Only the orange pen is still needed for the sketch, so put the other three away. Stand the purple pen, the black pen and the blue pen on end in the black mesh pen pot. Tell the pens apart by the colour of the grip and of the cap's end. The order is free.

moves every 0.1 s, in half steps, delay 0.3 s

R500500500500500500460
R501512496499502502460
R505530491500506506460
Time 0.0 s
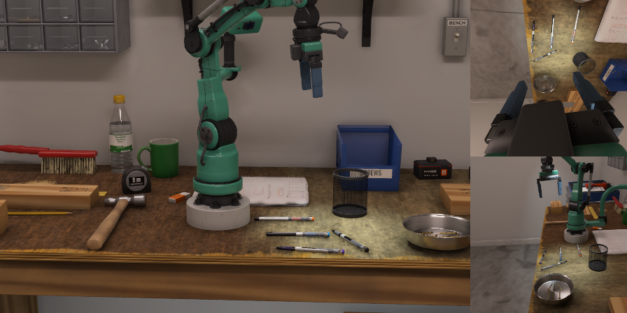C514 R535565636509599503484498599076

R510554484500508513464
R512574479500512517500
R513588475501514522500
R515598471500518523500
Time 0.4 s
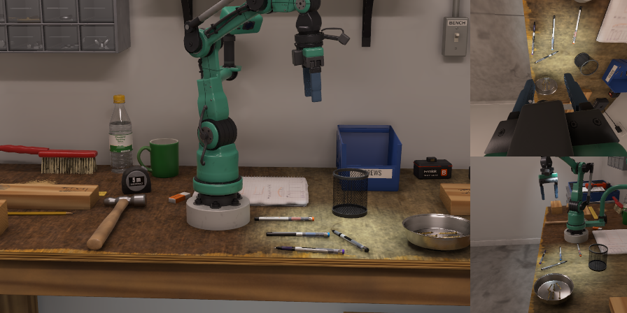C514 R536571634505600503487498599034

R517600470500518523500
R517602470500518523500
R517600472500516523500
R517602472498516523500
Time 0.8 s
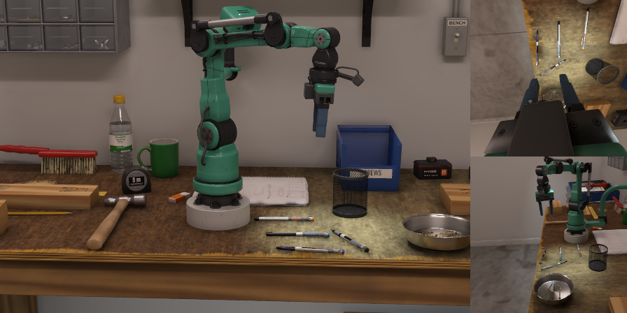C514 R539590628490599504499496600034

R517596472498516523500
R516594474498516523500
R513584477499514519500
R511574481500512517500
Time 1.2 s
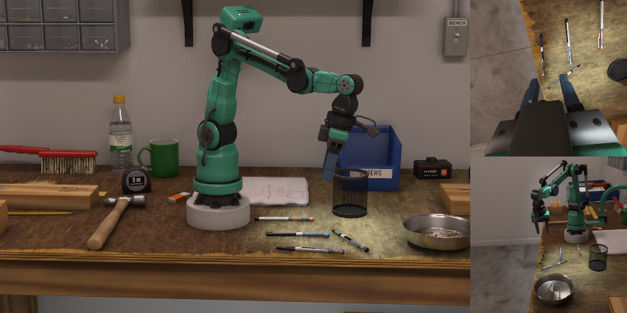C514 R542611622474596506511497599034

R510560484500510513500
R506546489500508511500
R503528492500506506500
R501512496
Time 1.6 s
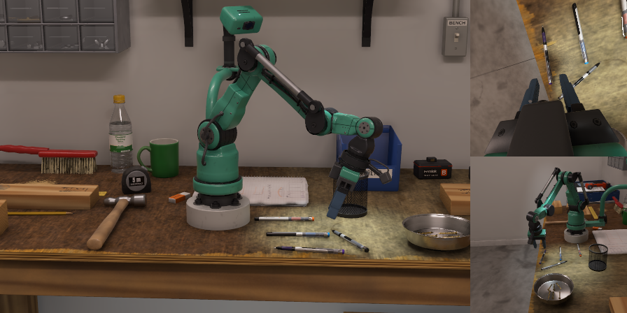C514 R544626618463592508520499598034

hold
hold
R497514503
R492528505
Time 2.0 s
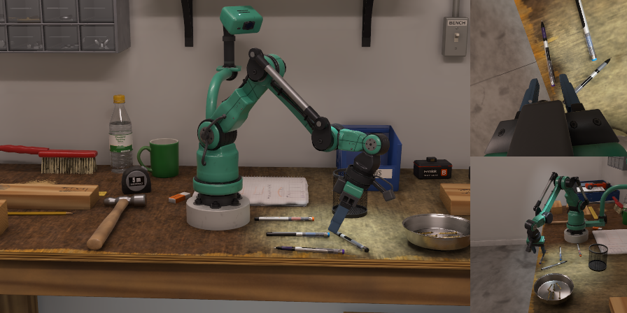C514 R545630617460591510523500597034

R490538505500498500500
R490542505
R490540503
R493534502
R496524501
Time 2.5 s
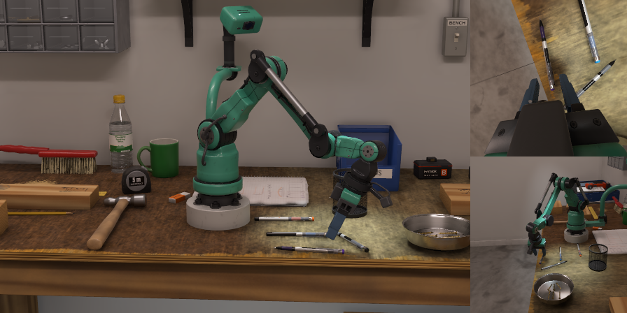C514 R543637619460591509522500597034

R497518501
R497510501
hold
hold
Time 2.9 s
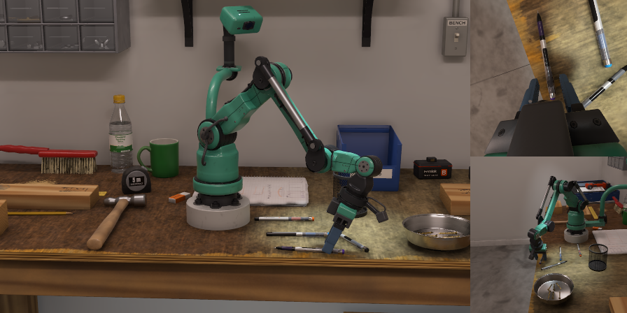C514 R542642619460591509522500597034

hold
R500500500500500500466
hold
hold
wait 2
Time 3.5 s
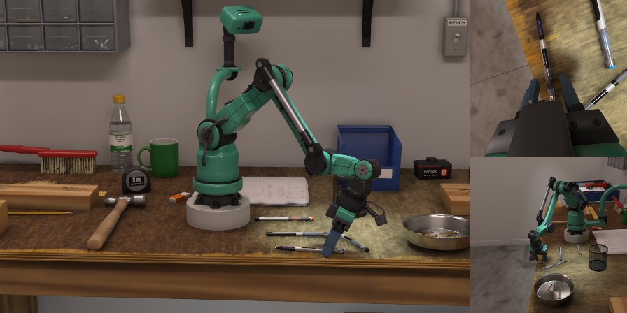C514 R541643619460591509522500597032

hold
hold
hold
R503482503501496492500
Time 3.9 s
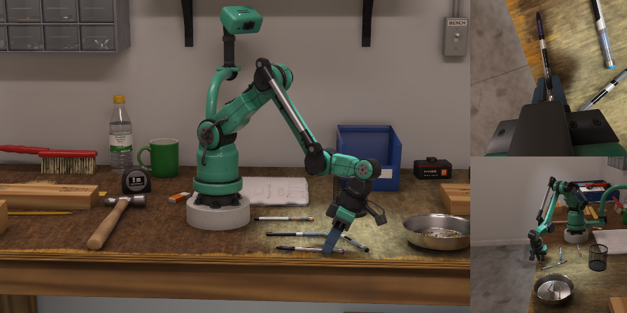C514 R541643619460591509522500597010

R506460506502494484500
R511436517501492475500
R517422530501488468500
R522418544502486465500
R525416554503486463500
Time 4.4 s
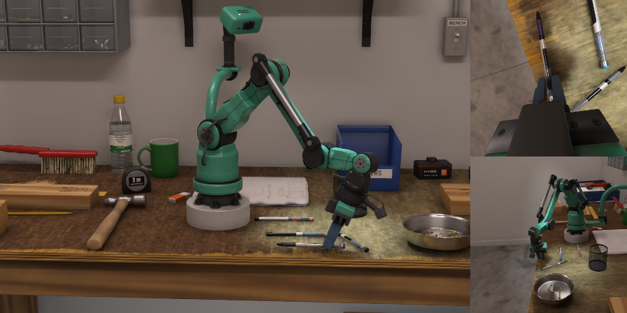C514 R542638620467594509520498598010

R529418562504486461500
R529420568504486461500
R530426570504486461500
R531428573503486463500
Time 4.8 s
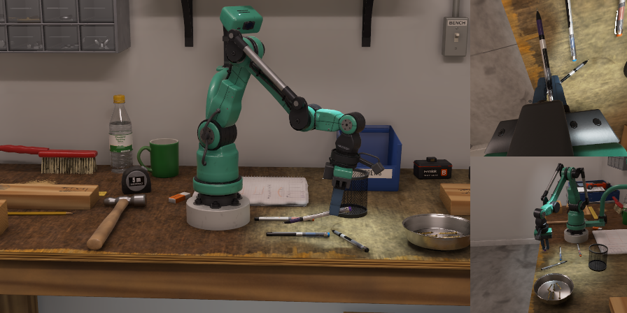C514 R547621629491599507509494599010

R532430576504486461500
R533430578504486461500
R533436580503486463500
R534438583503486463500
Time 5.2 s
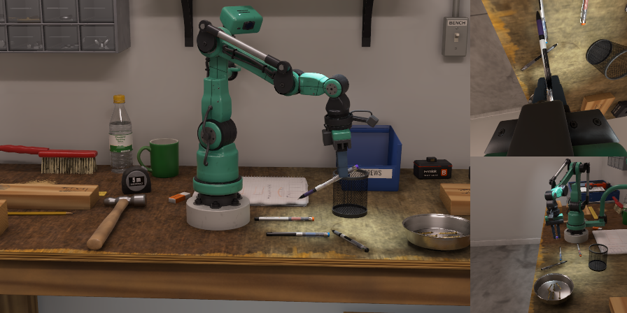C514 R554605643517598509497491600010

R534440587504486461500
R534444589504486461500
R533452591504486461500
R532464588503486463500
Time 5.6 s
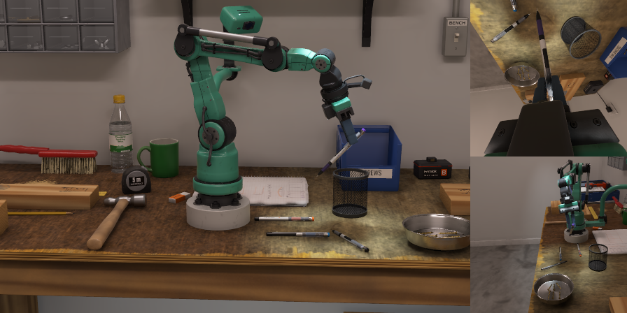C514 R561592660541590513485492599010

R527484582503488467500
R522504568502490471500
R514520543502492477500
R505528521502494484500
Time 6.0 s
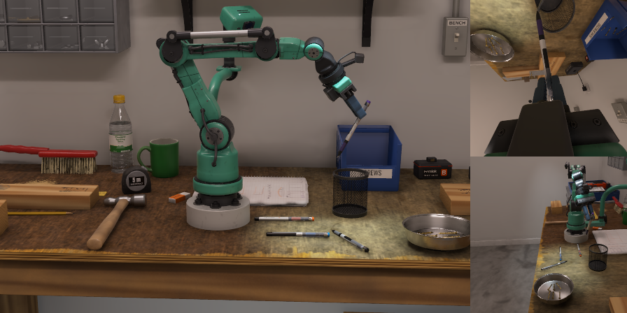C514 R567583678562576520474497596010

R502520507
R499508502
hold
hold
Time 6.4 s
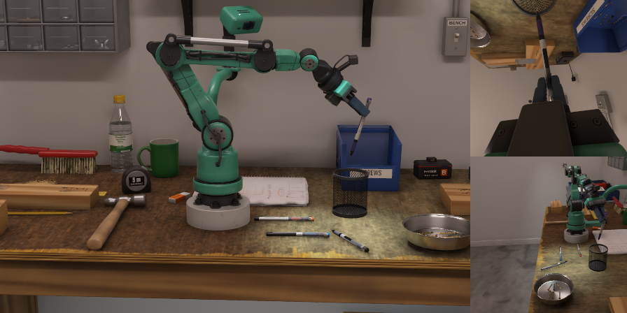C514 R570587686571566524469500595010

R500516500
R498534499
R497552497
R495560496
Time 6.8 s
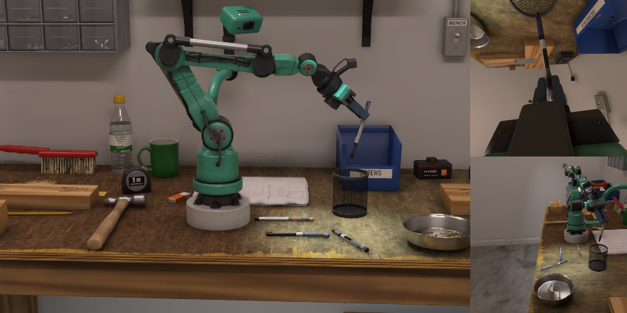C514 R570588686571566524468500595010

R494570498
R494572498500500500500
R494566498
R494558498
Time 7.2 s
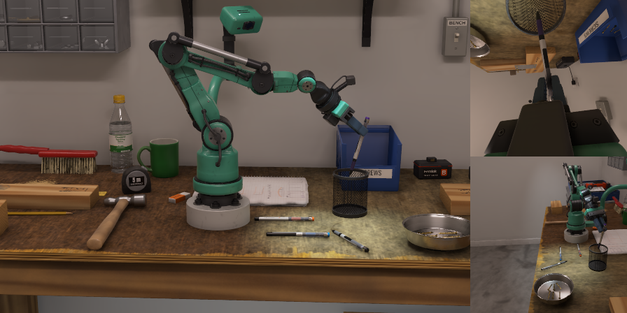C514 R569600685572566524468500595010

R494548498
R496540499
R496530499
R498522499
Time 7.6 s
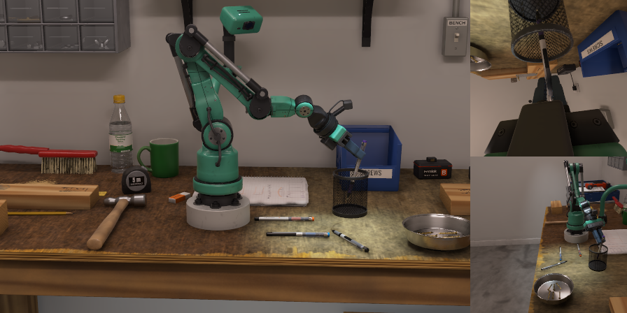C514 R568613685572565524468500595010

hold
hold
R500500500
hold
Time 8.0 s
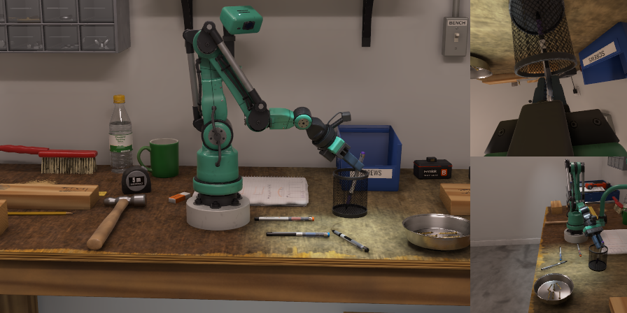C514 R568617685572566524468500595010

R500500500500500500525
hold
hold
hold
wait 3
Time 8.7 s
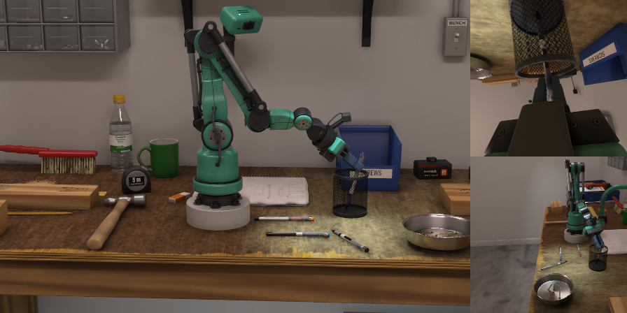C514 R567617685571566524468500595020

hold
R496490494497490501500
R490480486495482502500
R488476470492472504500
R490480458490464503500
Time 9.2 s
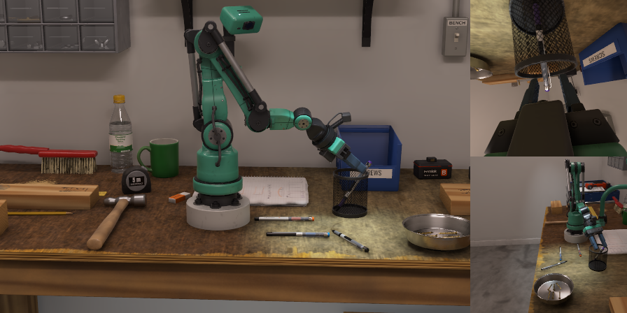C514 R567617685571566524468500595035

R491482443488456504500
R492486433485452505500
R493492425485448505500
R494498423485446505500
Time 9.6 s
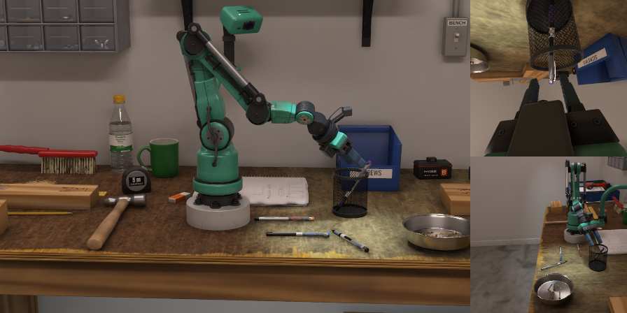C514 R565613678563569535448504586035

R495502421485446505500
R495506420483446506500
R495510420485446507500
R495514420485446507500
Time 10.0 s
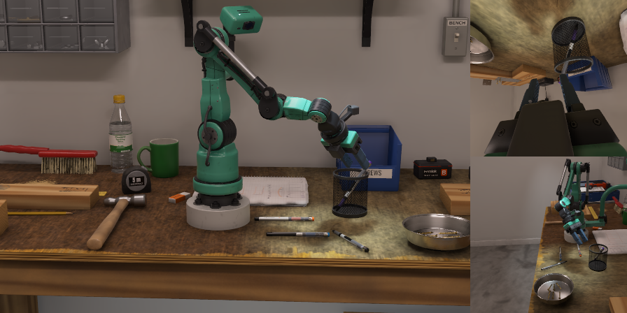C514 R563611663545575548421509561035

R495518420485446505500
R495522420483446505500
R496528424483448505500
R496532428485448507500
